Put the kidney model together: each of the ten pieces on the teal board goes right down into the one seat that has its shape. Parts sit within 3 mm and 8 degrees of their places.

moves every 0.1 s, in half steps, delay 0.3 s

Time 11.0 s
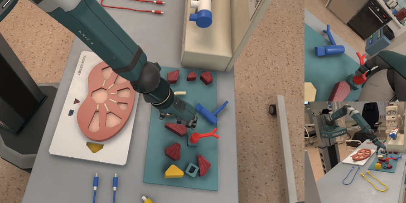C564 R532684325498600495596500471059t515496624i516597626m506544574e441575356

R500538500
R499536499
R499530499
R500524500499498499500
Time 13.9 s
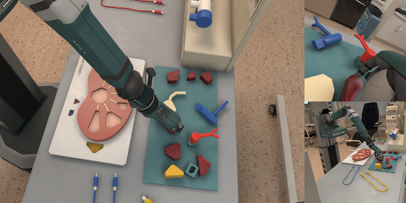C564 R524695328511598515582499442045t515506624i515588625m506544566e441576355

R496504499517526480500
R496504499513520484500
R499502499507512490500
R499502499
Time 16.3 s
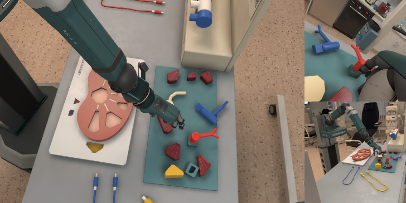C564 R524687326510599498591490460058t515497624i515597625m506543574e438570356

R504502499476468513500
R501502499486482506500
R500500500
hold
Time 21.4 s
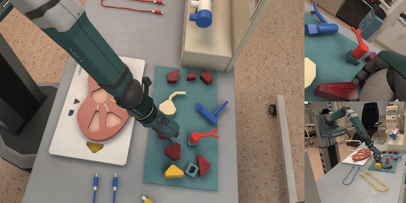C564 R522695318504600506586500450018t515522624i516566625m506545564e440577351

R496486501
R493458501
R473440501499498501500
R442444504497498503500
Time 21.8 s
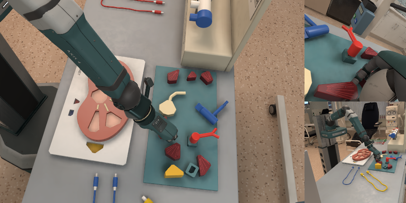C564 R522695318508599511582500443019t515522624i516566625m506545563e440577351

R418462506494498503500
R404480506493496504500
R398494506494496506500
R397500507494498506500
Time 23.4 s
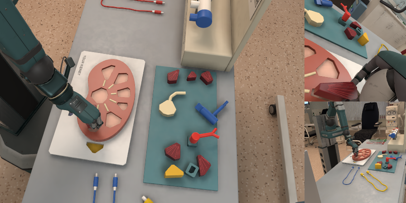C564 R466683322499600499584500445019t515522624i516566625m506545563e417547350

R503526497
R503516500
R500510500
R500510500
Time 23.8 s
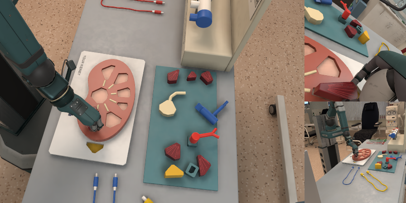C564 R466687321500600499583499444019t515522624i516566625m506545563e419549349

R500510500
R500508500
hold
hold
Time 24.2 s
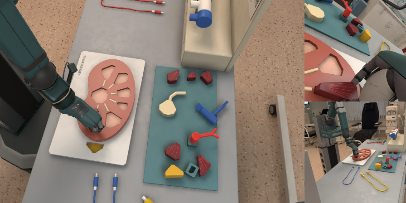C564 R466690321500600499583499444019t515522624i516566625m506545563e421552347

hold
R500500500t501505499i500496499
Rt501500500i500499500
Rt500498500i500502500
R500494500t499496500i500504500
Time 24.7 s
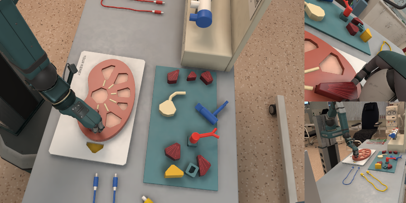C564 R466690321500600499583499444019t515522624i516566625m506545563e421552347

R500478500t499492500i500510500m500499503
R500466500t500494500m500499506
R499474501t500498500
R499490501t500501500m500500506
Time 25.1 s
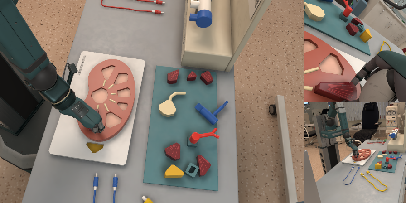C564 R466689321500600499583499444024t515519624i515570625m506545563e421552347

Rm500500505
Rm500500505
R506498500500502497500t500495500i500506500
R530496507504508490500t500493500i500507500
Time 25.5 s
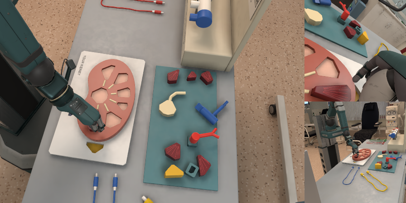C564 R466685321500600499583499444030t515515624i515578626m506544570e418548349

R558494515511514483500
R582496525517520477500
R598498529521522470500
R603500529523524469500
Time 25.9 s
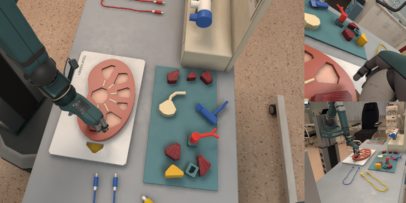C564 R470684322505600501581497441038t515511624i515583626m506544574e419549350

R605502531524524467500
R603502532527524467500
R603502532530524467500
R602502531528522469500
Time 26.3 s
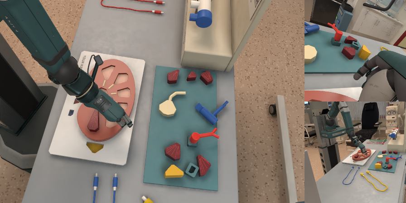C564 R490684328525596514569492428040t515509624i515584625m506544574e426554353

R596504528528520472500
R581502524525516474500
R561502518520512480500
R533500510511506489500
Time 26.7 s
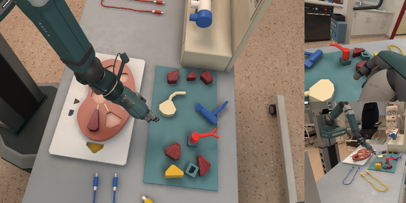C564 R512684335548583527555495417040t515509624i515584625m506544574e434562356

R511500503
hold
hold
R501518507
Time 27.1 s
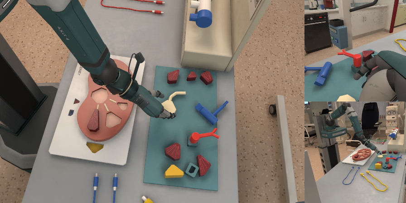C564 R524684338559574532548500412040t515509624i515584625m506544574e439569359

R506536514
R506544514500498500500
R503542511
R500534506500500500500
R500526503
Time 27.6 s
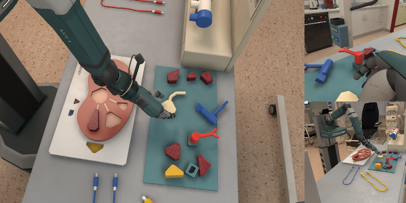C564 R524688340559574533549500413040t515509624i515584625m506544574e441572359

R500516500
R500506500500500500500
hold
hold
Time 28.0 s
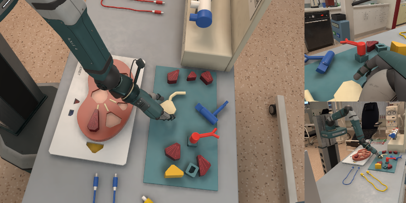C564 R524695341559574533549500413040t515509624i515584625m506544574e443578359

Rt500507500i500495500
hold
Ri500495500
Rt500504500i500495500
Rt500499500i500499500
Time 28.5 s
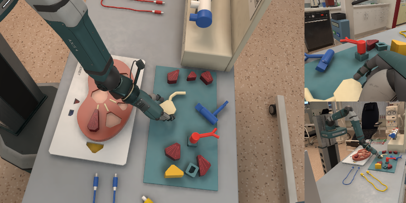C564 R524696341559574533549500413038t515510624i515583626m506544574e444579359

Rt500504500i500496500m500500499
Rt501507499i501493499m500500497
hold
R500498500497496506500t501509499i501492499m500500497
R503498500490490516500i500492499m500500497
R506496500485480524500m500500497
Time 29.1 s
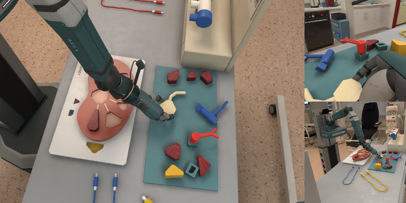C564 R524696341559574533549500413031t515515624i515579626m506544573e444579359

R507496501480474528500m500500497
R507496501479470530500
R506498503477468528500t500508499m500500497
R506498503476466527500
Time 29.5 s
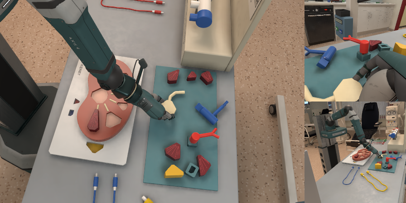C564 R525696341549581532555500417030t515515624i515578625m506544569e443577359

R506498503475464523500m500500497
R506500503475464520500
R506500503476464518500
R504500504476462516500t499508499m500501499
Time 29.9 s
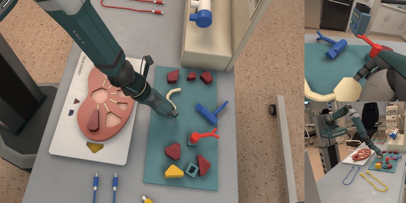C564 R525696341522594525575500434030t516516624i515578625m506544565e442574360

R501500504475462514500
R501500504475462511500
R503500506473460510500
R503502506473460507500
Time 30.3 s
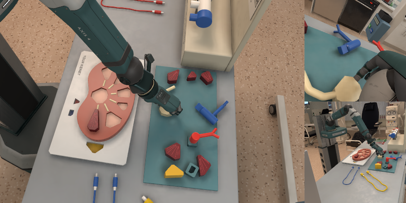C564 R525696342507599513588500453030t516516624i515578625m506544564e443575361

R501502507472462506500
R500502506472462503500
R499502504470462501500
R499502504472462500500
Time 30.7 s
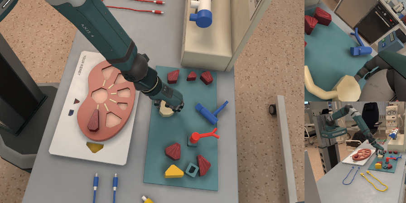C564 R525696342499600494598500480030t515516624i515578625m506545563e443575362

R497502506470464499500
R497502506469464494500
R497504506467466493500
R496504504470470493500
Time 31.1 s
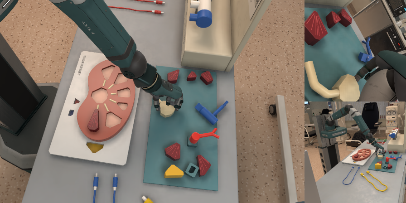C564 R525696342502597474600500507030t515516624i515578625m506545563e443574364

R496504504475476494500
R497502503482484496500
R497502500492492497500
hold
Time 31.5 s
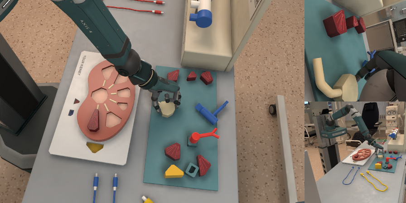C564 R525696342516587454594500533030t514516624i515578625m506545563e444574366

hold
hold
hold
Rt500506500i501494500
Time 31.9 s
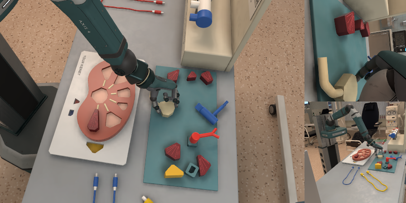C564 R525696343521584450592500538030t514516624i515578625m506545563e444575366

R500498500t500502500i500498500
Rt500499500i500501500
R501496499t500497500i500503500
R501490499t500495500i500505500
R500480500t500494500i500506500m500499505
R497458500506506497500i500503500m500500506
R497442500513514496500t501498500m500500506
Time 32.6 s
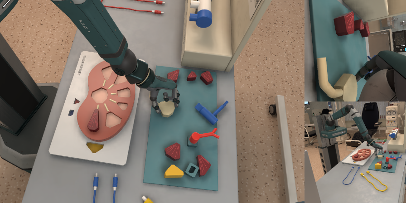C564 R525696343521584450593500538033t514514624i515580625m506545563e444574366

R496452499528528491500m500500506
R492478497544542487500m500499505
R490494496551550483500
R490498496554552483500
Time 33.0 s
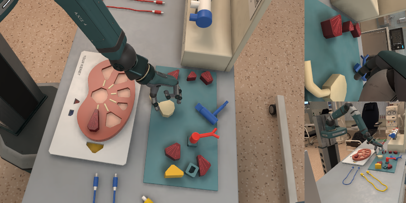C564 R525686343520587454595496532040t515509624i515585625m506545570e440567366

R489498497554552483500
R489498497552550481500
R489500497552550481500
R489500497552550481500m500500501
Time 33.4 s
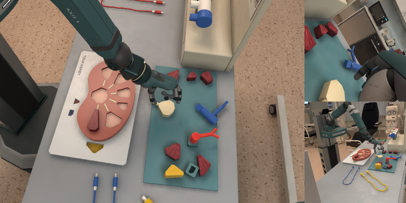C564 R523685343517596477598481497040t515509624i515585625m506544574e439565365

R486502497552550481500
R486502497554550480500
R484504499551548480500
R486504500548544480500
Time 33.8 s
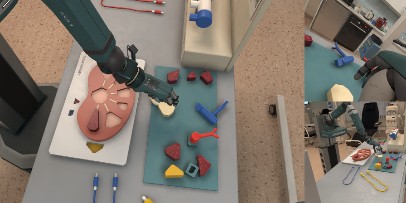C564 R521685344527596506587479455040t515509624i515585625m506544574e438565363

R489504500541536484500
R492502500532528487500
R494502500518516493500
hold
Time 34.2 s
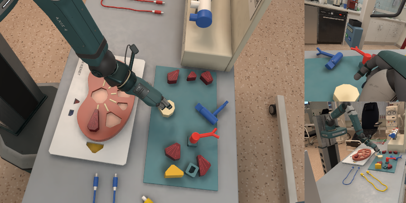C564 R519685345545585528564491423040t515509624i515585625m506544575e438566362

hold
R514514491
R530528484
R532536484
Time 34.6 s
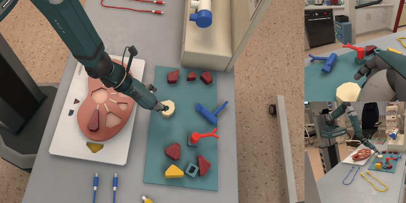C564 R518685345554577534553500415040t515509624i515585625m506544575e439566361

R525536489
R513532493500500500500
R504528496
R500516497
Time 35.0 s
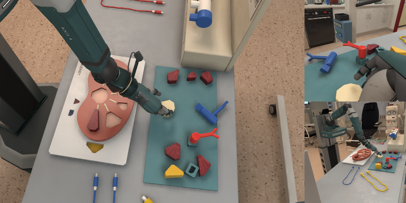C564 R523691343554577533553500415040t515509624i515585625m506544575e442574360

hold
hold
hold
Rt500505500i501495500
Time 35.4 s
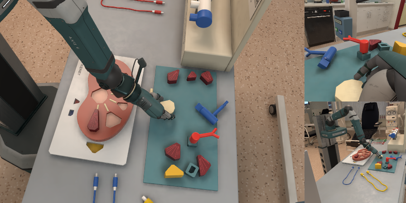C564 R524696342554577533553500415040t515509624i515585625m506544575e443577359

hold
Ri500495500
Rt500504500i500495500
Ri500495500
Rt500499500i500499500
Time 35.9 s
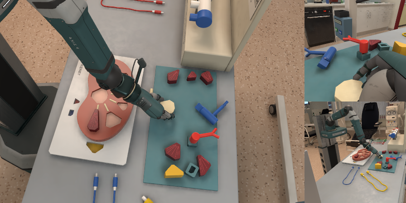C564 R524696342554577533552500415033t515513624i515580625m506544575e443577359

Rt500504500i500496500m500500499
Rt500508499i500493499m500500497
R500500500499498501500
R500500500493492510500t500509499i501491499m500500497
R503498500487484518500m500500497
R506498500482476527500m500500497
R507498501477472528500m500500497
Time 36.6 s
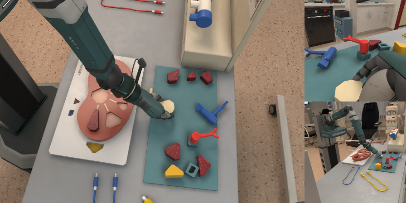C564 R524696342553578533553500415031t515515624i515577625m506544572e443577359

R506498503477468526500
R506498503476466524500m500500497
R506498503477466523500
R506498503477466520500m500500497
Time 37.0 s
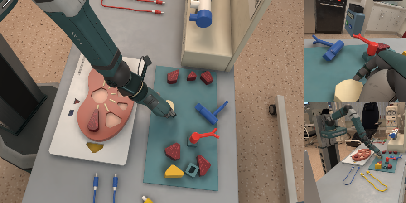C564 R525696342530591528569499428030t515515624i515577625m506544568e442574360

R506500503480470514500
R503500503483476511500m500501498
R501500501490486507500
R499496501
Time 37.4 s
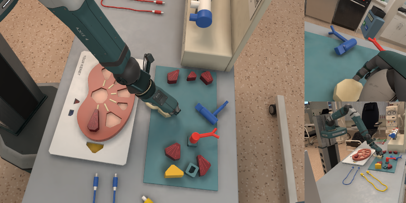C564 R525696342513597518583500444030t515515624i515577625m507544565e442574361

R494472500500500500500
R484446501501502499500
R455440506503506497500
R426452512506508497500
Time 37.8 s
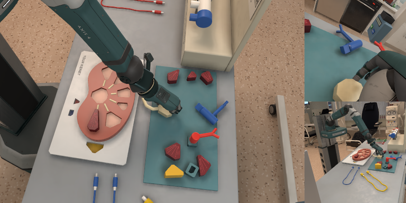C564 R525695342507599514588500452031t515515624i515577625m506545563e443574361

R408474513506512497500
R400492513506512497500
R395500514507514496500
R395502514507514496500
